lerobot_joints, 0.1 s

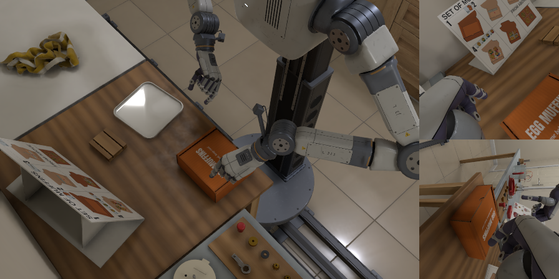R joints -31 58 -44 132 -22 -20 -17, 235 -138 919, 67 2 -74, -3 100 0, 40, tips 15 9 124, 15 84 125, 6 43 74, -10 40 66, -21 39 59. L joints -2 53 -42 130 14 -49 49, 359 145 951, 0 -22 -98, -95 31 -7, 64, tips 15 7 124, 15 -101 125, 7 -44 75, -9 -40 66, -21 -39 60. Torso joints 876. Base. Camera 830 613 2164, -34 -41 -85, -76 65 0
{"right_j1.pos": -30.8, "right_j2.pos": 57.9, "right_j3.pos": -43.6, "right_j4.pos": 131.7, "right_j5.pos": -21.9, "right_j6.pos": -19.9, "right_j7.pos": -17.4, "right_grip.pos": 41, "right_thumb_x.pos": 14.7, "right_thumb_y.pos": 9.0, "right_thumb_z.pos": 124.3, "right_index_x.pos": 15.2, "right_index_y.pos": 84.1, "right_index_z.pos": 125.5, "right_middle_x.pos": 6.0, "right_middle_y.pos": 43.4, "right_middle_z.pos": 74.4, "right_ring_x.pos": -9.6, "right_ring_y.pos": 39.9, "right_ring_z.pos": 65.7, "right_little_x.pos": -21.5, "right_little_y.pos": 39.3, "right_little_z.pos": 59.4, "left_j1.pos": -2.5, "left_j2.pos": 53.5, "left_j3.pos": -42.0, "left_j4.pos": 130.3, "left_j5.pos": 14.0, "left_j6.pos": -49.0, "left_j7.pos": 49.3, "left_grip.pos": 67, "left_thumb_x.pos": 15.2, "left_thumb_y.pos": 7.0, "left_thumb_z.pos": 124.4, "left_index_x.pos": 15.0, "left_index_y.pos": -100.6, "left_index_z.pos": 125.4, "left_middle_x.pos": 6.7, "left_middle_y.pos": -43.6, "left_middle_z.pos": 74.7, "left_ring_x.pos": -9.5, "left_ring_y.pos": -39.9, "left_ring_z.pos": 65.5, "left_little_x.pos": -21.4, "left_little_y.pos": -39.4, "left_little_z.pos": 59.7, "t1.pos": 876.3, "forward.pos": 0.0, "left.pos": 0.0, "turn_left.pos": 0.0}

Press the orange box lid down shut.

{"right_j1.pos": -30.8, "right_j2.pos": 57.9, "right_j3.pos": -43.6, "right_j4.pos": 131.7, "right_j5.pos": -21.9, "right_j6.pos": -19.9, "right_j7.pos": -17.4, "right_grip.pos": 41, "right_thumb_x.pos": 14.9, "right_thumb_y.pos": 9.7, "right_thumb_z.pos": 124.1, "right_index_x.pos": 15.2, "right_index_y.pos": 83.8, "right_index_z.pos": 125.2, "right_middle_x.pos": 5.7, "right_middle_y.pos": 43.4, "right_middle_z.pos": 73.6, "right_ring_x.pos": -9.6, "right_ring_y.pos": 39.8, "right_ring_z.pos": 65.7, "right_little_x.pos": -21.3, "right_little_y.pos": 39.3, "right_little_z.pos": 59.4, "left_j1.pos": -2.3, "left_j2.pos": 53.9, "left_j3.pos": -42.0, "left_j4.pos": 130.3, "left_j5.pos": 14.5, "left_j6.pos": -48.8, "left_j7.pos": 49.0, "left_grip.pos": 67, "left_thumb_x.pos": 15.4, "left_thumb_y.pos": 7.1, "left_thumb_z.pos": 124.4, "left_index_x.pos": 15.1, "left_index_y.pos": -100.6, "left_index_z.pos": 125.6, "left_middle_x.pos": 6.7, "left_middle_y.pos": -43.6, "left_middle_z.pos": 74.8, "left_ring_x.pos": -9.5, "left_ring_y.pos": -40.6, "left_ring_z.pos": 65.4, "left_little_x.pos": -21.2, "left_little_y.pos": -39.4, "left_little_z.pos": 59.7, "t1.pos": 876.3, "forward.pos": 0.0, "left.pos": -0.2, "turn_left.pos": 0.0}
